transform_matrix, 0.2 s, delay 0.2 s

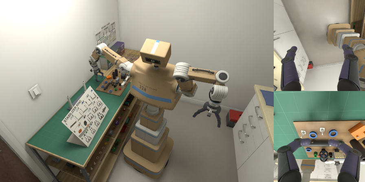R -45 -682 78, -3 26 -96, -99 -13 -1, 45, tips 0 -31 130, 0 31 131. L 222 454 384, 0 0 -100, 0 -100 0, 126, tips 0 75 146, 0 -74 147. Base. Camera 997 419 1164, -65 -39 -65, -52 85 1
right matrix: 0.132 -0.991 -0.026 -0.045 -0.955 -0.134 0.265 -0.682 -0.266 -0.010 -0.964 0.078; gripper: 0.045; thumb: 0.000 -0.031 0.130; index: 0.000 0.031 0.131
left matrix: 1.000 0.000 -0.002 0.222 0.000 -1.000 0.000 0.454 -0.002 0.000 -1.000 0.384; gripper: 0.126; thumb: 0.000 0.075 0.146; index: 0.000 -0.074 0.147
base: 0.000 0.000 0.000

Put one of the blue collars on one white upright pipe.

right matrix: 0.641 -0.756 -0.135 -0.105 -0.739 -0.655 0.160 -0.668 -0.209 -0.003 -0.978 0.039; gripper: 0.046
left matrix: 1.000 0.000 -0.002 0.222 0.000 -1.000 0.001 0.454 -0.002 -0.001 -1.000 0.384
